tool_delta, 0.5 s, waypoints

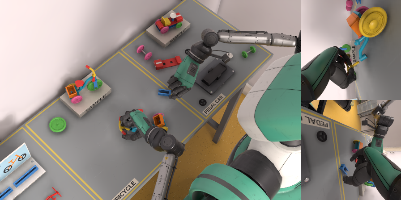R 153 1236 788, -54 84 7, -12 1 -99, 33, tips 15 14 124, 16 80 126, 6 44 75, -10 40 66, -22 39 60. L -23 1233 626, -80 60 3, 8 17 -98, 2, tips 18 -34 106, 18 -57 108, 6 -45 62, -10 -43 56, -22 -42 51. Base. Camera 1277, 5 86 51, 100 -6 0

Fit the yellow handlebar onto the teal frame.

R500500500500500500501t500500500i500500500m501500500r500500500l500500499 L506497497498493500498t500495498i501506497m500500500r500500500l501501501 B500500500
